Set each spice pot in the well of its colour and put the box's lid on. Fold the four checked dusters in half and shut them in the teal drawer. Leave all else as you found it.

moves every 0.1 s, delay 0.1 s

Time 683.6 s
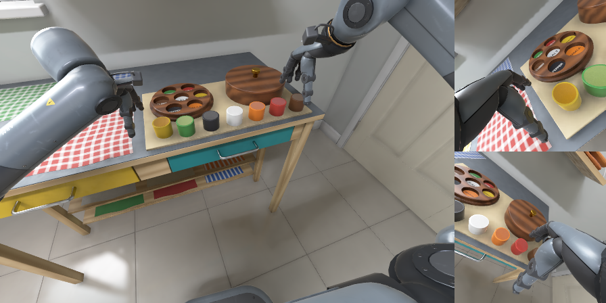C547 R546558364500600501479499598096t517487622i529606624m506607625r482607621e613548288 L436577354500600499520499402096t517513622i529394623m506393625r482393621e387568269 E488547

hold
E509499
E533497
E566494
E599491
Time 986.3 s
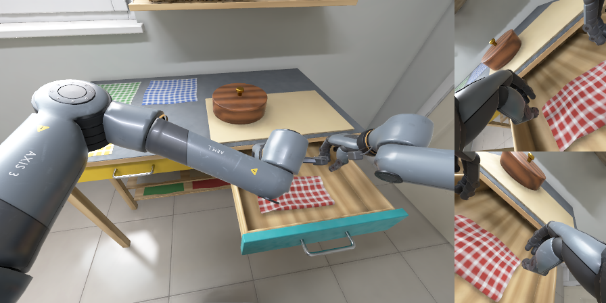C545 R579606346500600501479500598018t517530624i525564624m506564624r487540566e620524246 L529609339499600500508500400018t517471624i525436625m506436624r487460567e441541312 E500545

hold
hold
hold
hold
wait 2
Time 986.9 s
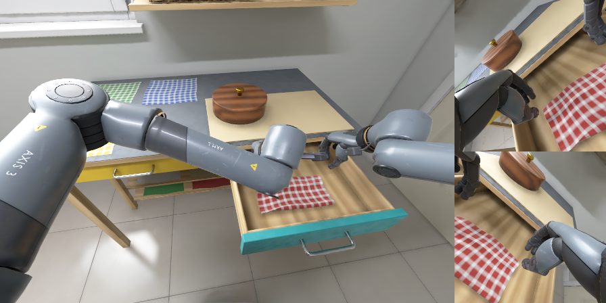C545 R579605347500600500478500598018t517530624i525564624m506564624r487540566e619522248 L529608340499600499508499400018t517471624i525436625m506436624r487460567e441541312 E500545

R501501499
hold
R500500500
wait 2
R502498500
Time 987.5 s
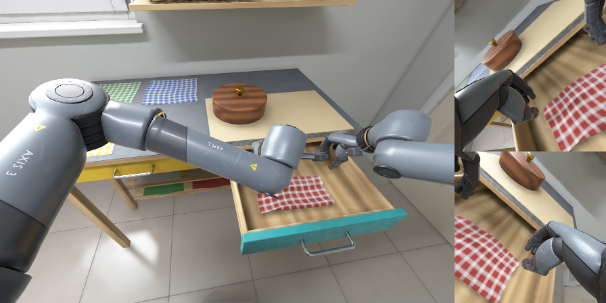C545 R579605347500600500478500598018t517530624i525564624m506564624r487540566e619522247 L529608340499600499508499400018t517471624i525436625m506436624r487460567e441541312 E500545

R506495501501502499500
R512490503502504498500
R517486504503505497500
R521482504503506497500
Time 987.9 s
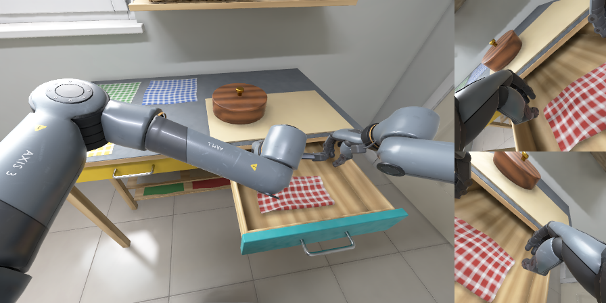C545 R583602348502600502482499598018t517530624i525564624m506564624r487540566e621524245 L529608340499600499508499400018t517471624i525436625m506436624r487460567e441541312 E500545

R523479503503508497500
R524478503503509498500e510521485
R522480502503509499500e510529488
R517481502502508500500e509534492
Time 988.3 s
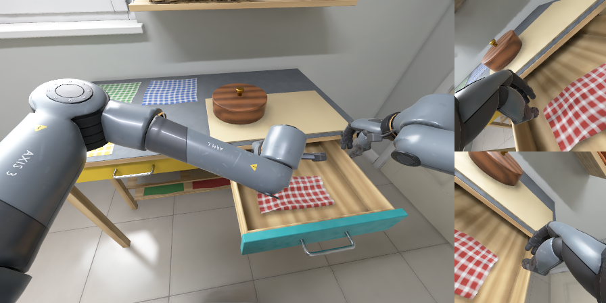C545 R593593350506600506494494600018t517530624i525564624m506564624r487540566e624531239 L529608340499600499508499400018t517471624i525436625m506436624r487460567e441541312 E500545

R512485501501508501500e507537497
R504485502500506501500e505539504
R497488503499504502500e503540512
R489490504498502503500e499541517
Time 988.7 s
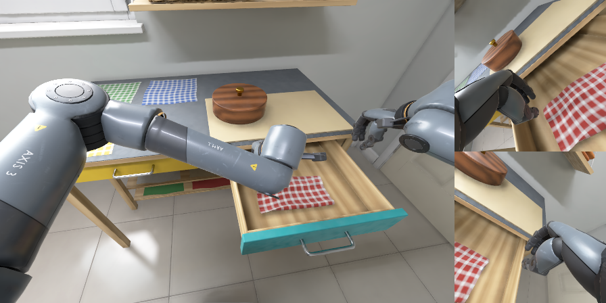C545 R597586350505600507505493600018t517530624i525564624m506564624r487540566e627547237 L529608340499600499508499400018t517471624i525436625m506436624r487460567e441541312 E500545

R482490505498500503500e496538522
R476490506498498502500e492534529
R473490506498497501500e490530530
R471489505498496501500e488524531
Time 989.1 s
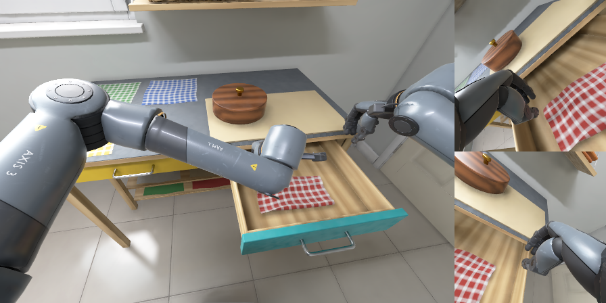C545 R589582352501600504504496600018t517530624i525564624m506564624r487540566e626564247 L529608340499600499508499400018t517471624i525436625m506436624r487460567e441541312 E500545

R472490503497496501500e487519530
R475490502498496500500e488514526
R480491502499496500500e490509520
R485493501499497500500e493506514
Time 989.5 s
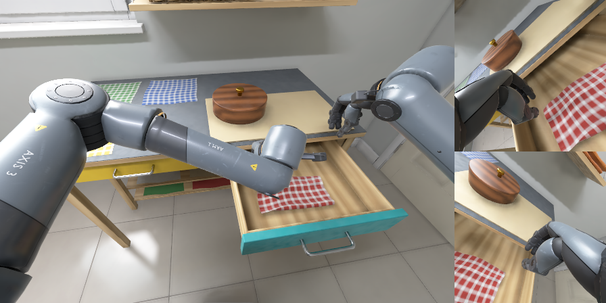C545 R578578354500600501498499600018t517530624i525564624m506564624r487540566e621573259 L529608340499600499508499400018t517471624i525436625m506436624r487460567e441541312 E500545

R491496501499498500500e496503508
R497499500500499500500e498502503
Re500502499
hold
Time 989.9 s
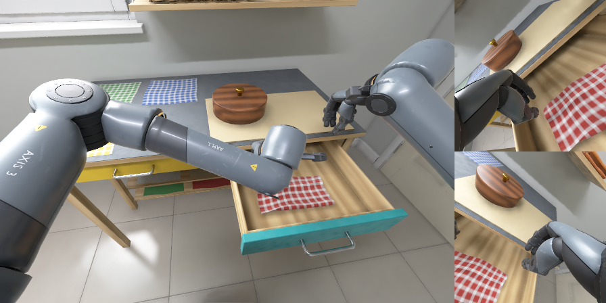C545 R574577354500600500496500600018t517530624i525564624m506564624r487540566e619574264 L529608340499600499508499400018t517471624i525436625m506436624r487460567e441541312 E500545

hold
R492498502500501500500t500496500i500503500m500503500 L495491502500501500500t500503500i500497500m500497500
R484497503500502500500t500491500i501509500m500509500 L489481503500502500500t500508500i501491500m500491500
R477495504500502500500t500488500i501512500m500512500 L484473504500503499500t500512500i501488500m500488500e480483495
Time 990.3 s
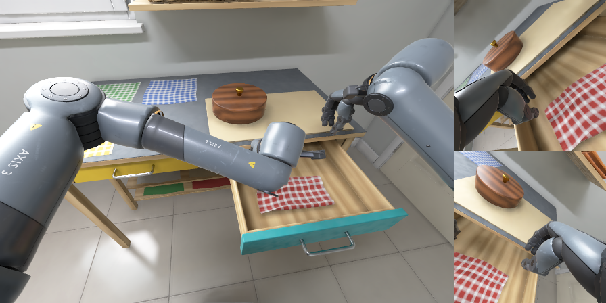C545 R572576354500600500497500600021t517528624i525566624m506566624r487540566e618574265 L527606340499600499507499400021t517472624i525435625m506435624r487460567e440540312 E500545

R472495505500503500500 L481469505500503499500m500490500
R469494506500503500500 L479465507500503500500
R469494507500503500500 L476465508500504500500i500498500
R468494506500503500500t500499500 L474468511500504500500
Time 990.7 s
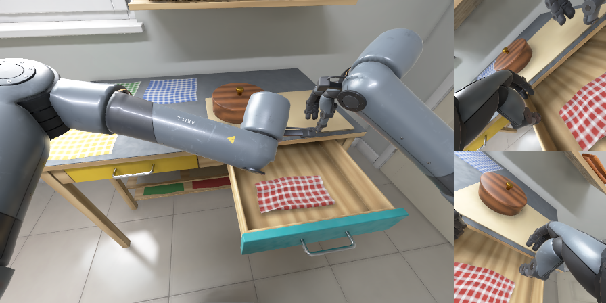C545 R560573357500600500501500600042t517518624i526576624m506577624r487540566e614573274 L519591343500600500502500400043t517483624i526424625m506423624r487460567e430532310 E500545

R468494506500504500500 L471473515500504500500
R468495507501504500500 L469480519500505500500e471491486
R468496508501503500500 L467487523500506500500
R469497509500503500500 L466492525500506500500
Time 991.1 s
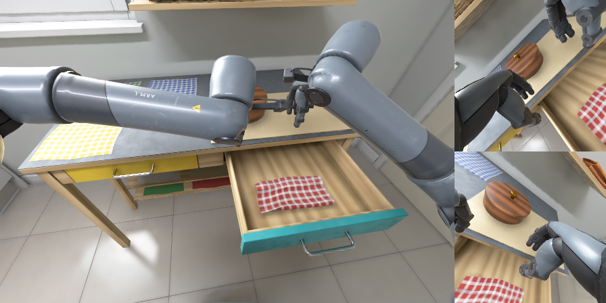C545 R547571360500600500507500600043t517517624i526576624m506577624r487540566e607571285 L506581350500600500495500400044t517483624i526423625m506423624r487460567e417528304 E500545

R468498510500503500500 L465496527500505500500
R469499511500503500500 L466498527500505500500
R470500511500503500500 L467499527500505500500
R470501513501503501500 L466499527500505500500e485500489
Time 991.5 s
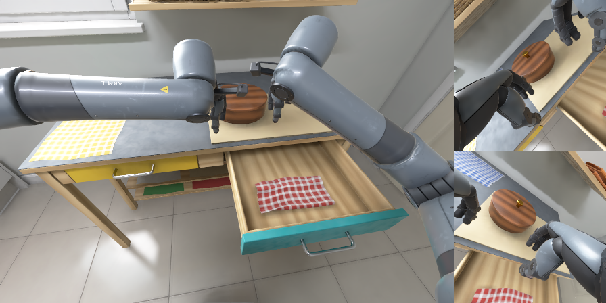C545 R533571364500600499512501599043t517517624i526576624m506577624r487540566e597569295 L491580362501600500486500401044t517483624i526423625m506423624r487460567e406529298 E500545

R471502514501503501500 L466499527501505500500
R471503514500503500500 L466499527501504500500
R471503515500503500500 L466499527500504500500
R470503515501503500500 L466499527500505500500
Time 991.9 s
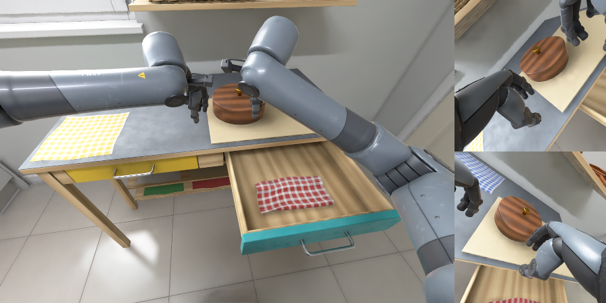C545 R520572371500600499516501599043t517517624i526576624m506577624r487540566e585568302 L477580374501600500479500402044t517483624i526423625m506423624r487460567e399530294 E500545

R471503515501503500500 L466499527500505500500
R471503514501503500500 L466499526500505500500
R471503514501503500500 L467498527501505500500
R471503514 L467499527501505500500e501501501
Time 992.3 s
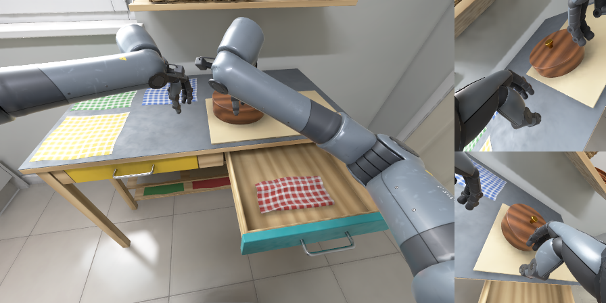C545 R507573377500600500521500598043t517517624i526576624m506577624r487540566e573565308 L462579386501600499471500404044t517483624i526423625m506423624r487460567e397532292 E500545

R472503515500502500500e473488507 L466499526500505501500
R472503515501503501500 L466498527500505501500
R472503515501503501500 L467499526501504500500
R473504513501503500500 L469499524501504500500
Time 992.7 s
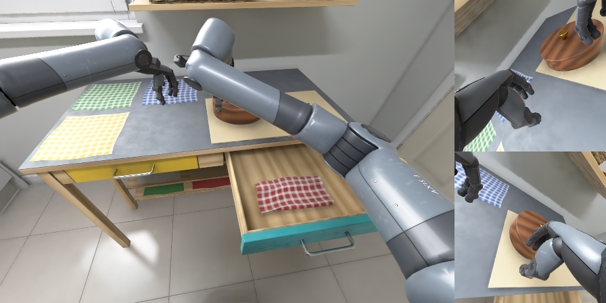C545 R495575384500600500525500597043t517517624i526576624m506577624r487540566e560560311 L447579398500600499464499407044t517483624i526423625m506423624r487460567e399533294 E500545

R476502511501503500500 L473499521500504500500
R482501509 L479499517500503500500
R488501507 L485499512501502501500
R494501503500501500500 L493499506
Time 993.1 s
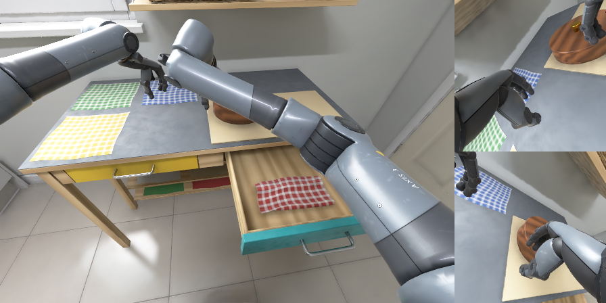C545 R485576389500600500528500596043t517517624i526576624m506577624r487540566e548557311 L437579407501600499459500409044t517483624i526423625m506423624r487460567e403536298 E500545

L498499502500500500500
L500499500
hold
hold
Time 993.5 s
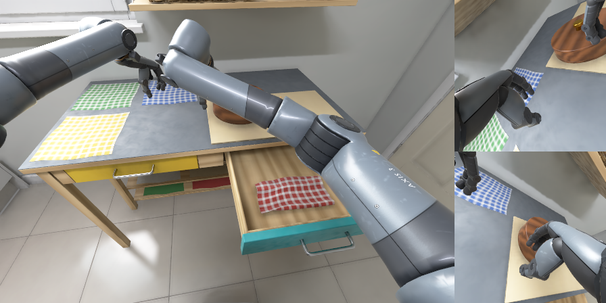C545 R484576389500600500529500596043t517517624i526576624m506577624r487540566e546556311 L436578408501600500459500409044t517483624i526423625m506423624r487460567e405537299 E500545

hold
R500499501
hold
R499500500
hold
